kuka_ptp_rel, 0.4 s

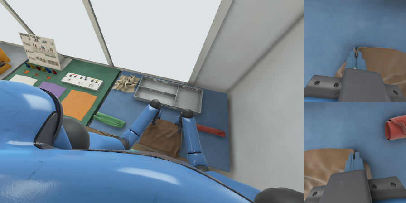R joints -18 2 88 0 -91 19, 432 -99 33, 1 0 -100, 0 -100 0, 3. L joints -17 3 88 0 -91 17, 439 105 34, 0 0 -100, 0 -100 0, 5. Torso joints 806. Base. Camera 95 20 896, 49 15 -86, 29 -96 0

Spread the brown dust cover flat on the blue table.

R: PTP_REL {A1 -0.81, A2 -3.16, A3 10.07, A4 -0.01, A5 -6.91, A6 0.79}
R: GRIP(0.7)
L: PTP_REL {A1 -0.87, A2 -3.56, A3 10.58, A4 -0.01, A5 -7.01, A6 0.86}
L: GRIP(0.0)
